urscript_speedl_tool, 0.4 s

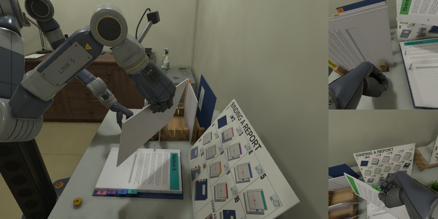R -9 227 485, -2 77 64, 81 39 -45, 0, tips 16 41 123, 22 55 124, 4 54 124, -13 54 122, -27 54 109. L -174 511 730, 4 92 -39, -93 -10 -34, 0, tips 15 -42 124, 22 -51 126, 4 -49 125, -12 -51 122, -28 -53 109. Base. Camera 561, 0 48 88, 100 -1 0

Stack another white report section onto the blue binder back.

speedl(in_tool([-0.076, -0.018, 0.010, 0.11, 0.35, 0.59]), a=5) # right
rq_move(255) # right
set_thumb([0.000, 0.000, 0.000]) # right
set_index([0.000, 0.002, 0.003]) # right
set_middle([0.000, 0.000, 0.000]) # right
set_ring([0.000, 0.000, 0.000]) # right
set_little([0.000, 0.000, 0.000]) # right
speedl(in_tool([0.000, 0.000, 0.000, 0.00, 0.00, 0.00]), a=5) # left
rq_move(254) # left
set_thumb([0.000, 0.000, 0.000]) # left
set_index([0.000, 0.000, 0.000]) # left
set_middle([0.000, 0.000, 0.000]) # left
set_ring([0.000, 0.000, 0.000]) # left
set_little([0.000, 0.000, 0.000]) # left
set_base([0.000, 0.000, 0.000])
